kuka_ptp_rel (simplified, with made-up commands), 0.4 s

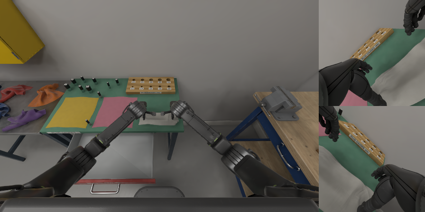R joints 29 18 -47 87 4 -66 47, 567 -80 873, 6 0 -100, 100 1 6, 78, tips 13 -6 104, 18 84 105, 3 86 105, -11 85 103, -23 82 89. L joints 28 18 -45 88 3 -66 47, 566 92 872, 6 0 -100, -100 0 -6, 80, tips 12 7 104, 18 -86 105, 3 -85 106, -11 -85 103, -23 -82 89. Torso joints 833. Base. Head 0 52. Camera 130 0 1496, 61 0 -79, 0 -100 0

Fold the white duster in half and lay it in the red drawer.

R: PTP_REL {A1 -6.57, A2 3.02, A3 -0.78, A4 9.63, A5 -10.62, A6 1.36, A7 5.58}
R: GRIP(80.6)
R: SET_index({index_x 0.1, index_y 2.3, index_z -0.2})
R: SET_ring({ring_x 0.0, ring_y 2.2, ring_z -0.9})
R: SET_little({little_x -0.7, little_y 3.0, little_z -1.8})
L: PTP_REL {A1 -6.89, A2 2.85, A3 -0.68, A4 9.66, A5 -10.76, A6 1.70, A7 5.65}
L: GRIP(80.6)
L: SET_little({little_x -1.0, little_y -2.8, little_z -0.8})
